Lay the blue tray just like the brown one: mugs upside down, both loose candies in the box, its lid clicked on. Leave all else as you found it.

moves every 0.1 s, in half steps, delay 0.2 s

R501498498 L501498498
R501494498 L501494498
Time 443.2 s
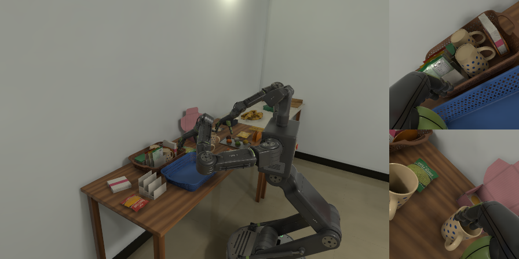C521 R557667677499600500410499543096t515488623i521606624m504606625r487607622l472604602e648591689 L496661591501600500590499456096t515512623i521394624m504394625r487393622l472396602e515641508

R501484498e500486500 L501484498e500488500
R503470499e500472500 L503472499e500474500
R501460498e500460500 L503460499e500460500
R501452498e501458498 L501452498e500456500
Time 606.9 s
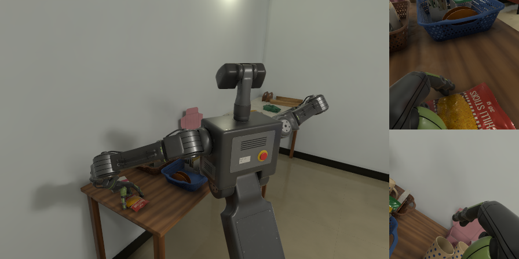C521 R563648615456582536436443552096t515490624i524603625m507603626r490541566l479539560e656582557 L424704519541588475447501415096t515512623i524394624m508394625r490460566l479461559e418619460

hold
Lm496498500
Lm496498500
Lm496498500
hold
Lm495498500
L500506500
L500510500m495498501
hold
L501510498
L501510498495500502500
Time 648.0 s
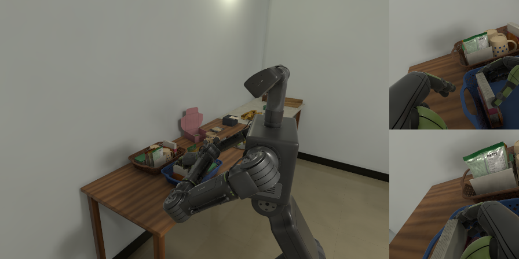C521 R484681565448543426418500557094t515490624i521601625m504598626r487592622l472594607e595627592 L499660530502592539587517455096t515509624i524397625m507397625r491460566l479461559e487644433

Rt500497499i500505499m500505500r500506500l500504498
Rt500489494i500512494m500515496r500520496l500513493
Ri500509495m500514495r500518496l501511494
Rt500495497i500506497m500509496
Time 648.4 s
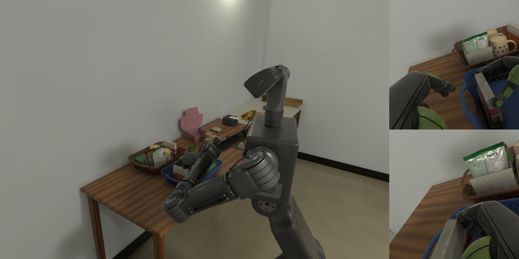C521 R484681565448543426418500557096t515486622i521605625m504601626r487596622l472596606e595627592 L499660530502592539587517455096t515509624i524397625m507397625r491460566l479461559e487644433

Rt500501500i500503498l500505497
Ri500503498r500501499l499504497
hold
Ri500504497
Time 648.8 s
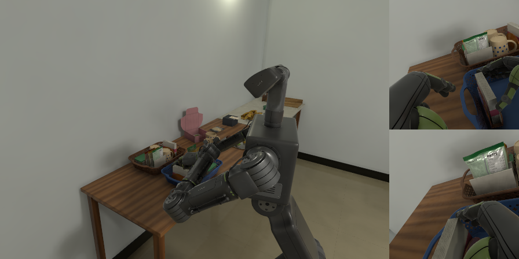C521 R484681565448543426418500557096t515480619i521609623m504613621r487613618l472608600e595627592 L499660530502592539587517455096t515509624i524397625m507397625r491460566l479461559e487644433

Ri500504497l500503498
Ri500504497
Ri500504497
R503496499i500504497
R510486508i501504497
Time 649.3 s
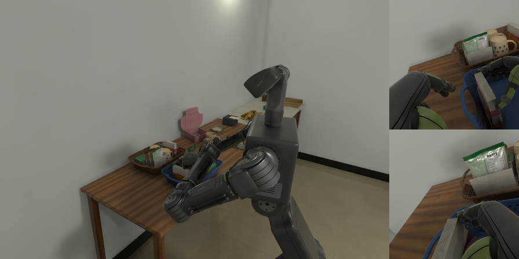C521 R484681565448543426418500557096t515480619i521609623m504613621r487614618l472610598e595627592 L499660530502592539587517455096t515509624i524397625m507397625r491460566l479461559e487644433

R516474518i501504497
R521466524i501504497
R521462524i500503497
R519450523
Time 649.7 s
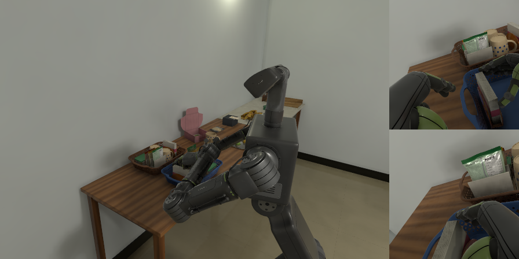C521 R486678568448544426418500557096t515480619i521609623m504613621r487614618l472611597e598622593 L499660530502592539587517455096t515509624i524397625m507397625r491460566l479461559e487644433

R517438522501502498500i500502498
R513444516502506494500
R508462508503508493500
R503470503504510491500
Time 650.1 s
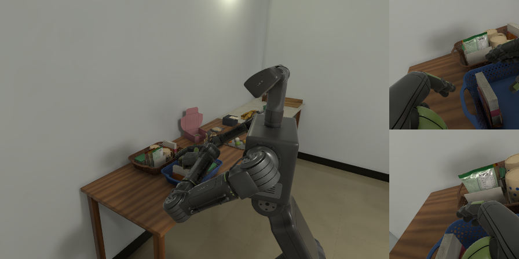C521 R490667574448544427419501558096t515480619i521612620m504613621r487614618l472611597e601610595 L499660530502592539587517455096t515509624i524397625m507397625r491460566l479461559e487644433

R503472503506510490500
R503474503506510492500
R500482500503510493500
R501490498503508493500e497486503
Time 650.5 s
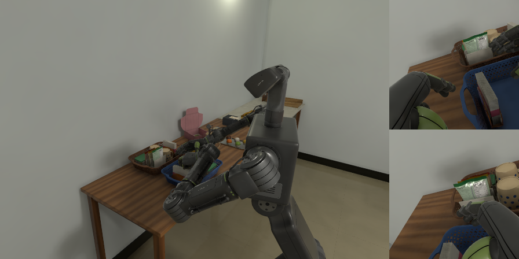C521 R490661575446550433423504564096t515480619i521613620m504613621r487614618l472611597e603604596 L499660530502592539587517455096t515509624i524397625m507397625r491460566l479461559e487644433

R499494497503506493500e495482502 Le501496503
R499492497503506493500
R499492497503508493500
R502494496503508493500
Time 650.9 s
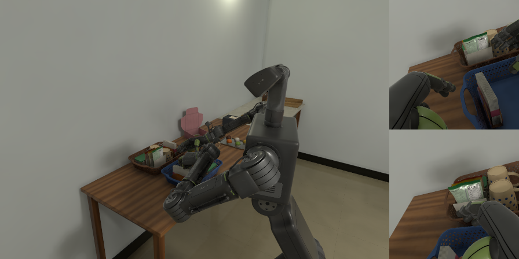C521 R490660576445554436427506568096t515480619i521613620m504613621r487614618l472611597e603602596 L499660530502592539587517455096t515509624i524397625m507397625r491460566l479461559e487643433

R500494496503506493500
R499492497503506493500
R497494497502506494500
R499494497502506494500
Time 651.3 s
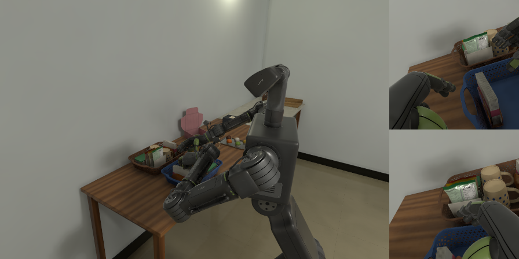C521 R490659576445558441432509573096t515480619i521613620m504613621r487614618l472611597e603601596 L499660530502592539587517455096t515509624i524397625m507397625r491460566l479461559e487643433

R499492497503506493500
R492486499507516483500
R483480499511530472500e458494508 Le500500504
R474478500513538462500
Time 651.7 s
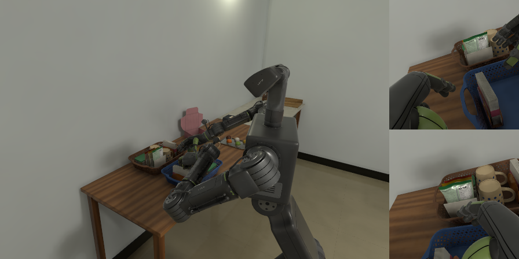C521 R489658576445563445437512577096t515480619i521613620m504613621r487614618l472611597e601600596 L499660530502592539587517455096t515509624i524397625m507397625r491460566l479461559e487643433

R469476502517540459500
R467482501516540457500
R463484506516540457500
R461488505516540457500
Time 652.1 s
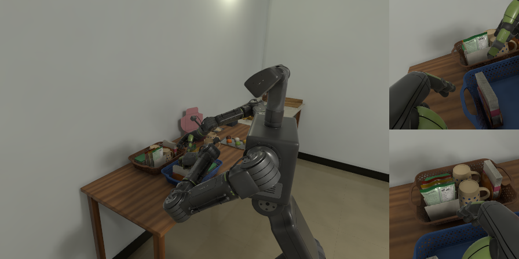C521 R484655578451579464460517590096t515480619i521613620m504613621r487614618l472611597e588599598 L499660530502592539587517455096t515509624i524397625m507397625r491460566l479461559e487644433

R461490505518538458500e362474467 Le500500504
R461492505518538458500e364470452
R461494505518538458500e371472440
R466496503513534462500
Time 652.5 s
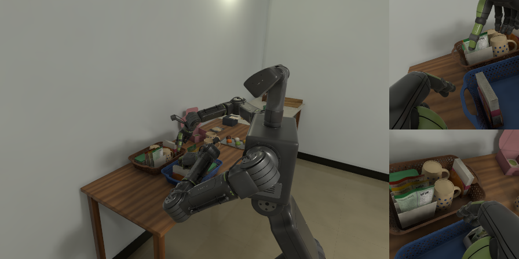C521 R476653580475596487497512599096t515480619i521613620m504613621r487614618l472611597e554593592 L499660530502592539588517455096t515509624i524397625m507397625r491460566l479461559e487644433

R475496503512526470500
R487496501508516482500
hold
hold
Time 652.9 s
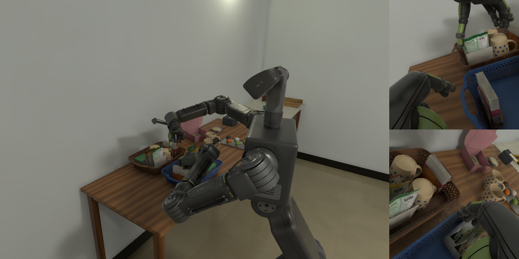C521 R470653582499600499522501598096t515480619i521613620m504613621r487614618l472611597e536591581 L499660530502592539587517455096t515509624i524397625m507397625r491460566l479461559e487644434

R501498498
hold
hold
R502498496 B500497499
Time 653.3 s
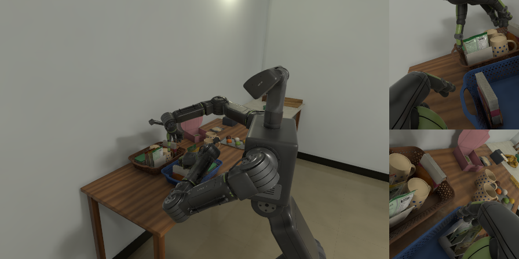C521 R470653582500600500523500597096t515480619i521613620m504613621r487614618l472611597e536591581 L499660530502592539587517455096t515509624i524397625m507397625r491460566l479461559e487644434

B501490495
B502481489
B503471484
B503462480
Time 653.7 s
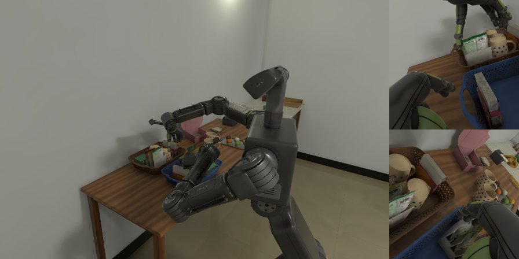C521 R471653584500600500524500597096t515480619i521613620m504613621r487614618l472611597e538591585 L500660532503592540587517454096t515509624i524397625m507397625r491460566l479461559e487644439

B503455476
B503449473
B504445471
B504443469
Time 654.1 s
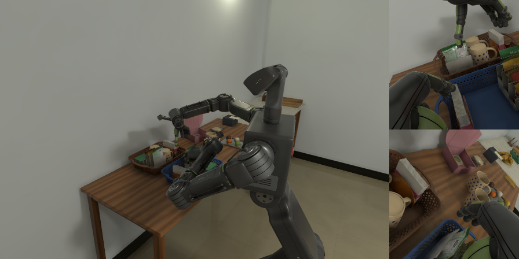C521 R482653605500600500529500596096t515480619i521613620m504613621r487614618l472611597e548591599 L508660551505592539584517449096t515509624i524397625m507397625r491460566l479461559e490644456

B504442468
B504443469
B504446471
B503450473
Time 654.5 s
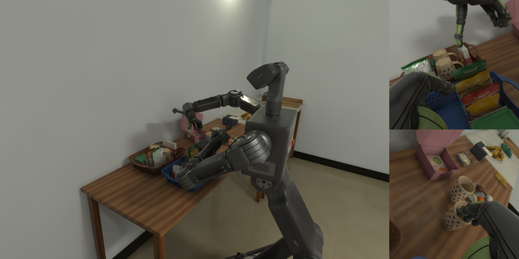C521 R505653640500600500539500592096t515480619i521613620m504613621r487614618l472611597e572591631 L525660584509592538579517441096t515509624i524397625m507397625r491460566l479461559e498644495

B503455476
B503463480
B503471484
B502481489
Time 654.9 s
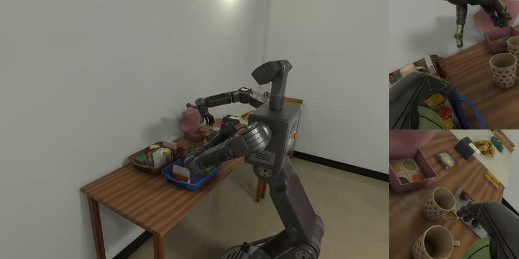C521 R525653666500600500546500589096t515480619i521613620m504613621r487614618l472611597e590591650 L541660608512592537574517435096t515509624i524397625m507397625r491460566l479461559e506644519

B501490495
hold
hold
hold
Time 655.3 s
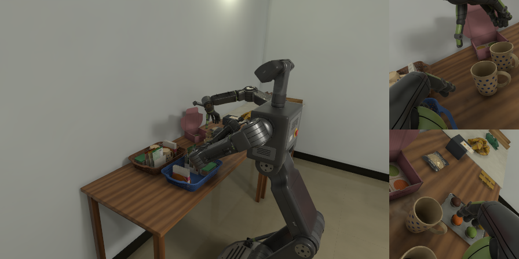C521 R532654674500600499548501588096t515480619i521613620m504613621r487614618l472611597e595591655 L546660616513592537572517433096t515509624i524397625m507397625r491460566l479461559e508644526

hold
hold
hold
hold
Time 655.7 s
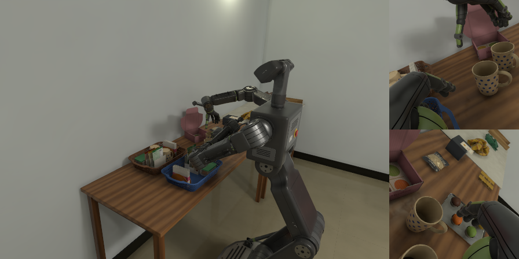C521 R532653673500600500548500588096t515480619i521613620m504613621r487614618l472611597e595591655 L546660615513592537572517433096t515509624i524397625m507397625r491460566l479461559e508644526

hold
R500496496
Rt500501500
Rt500502502i501498502m500499501r500490503l500499501
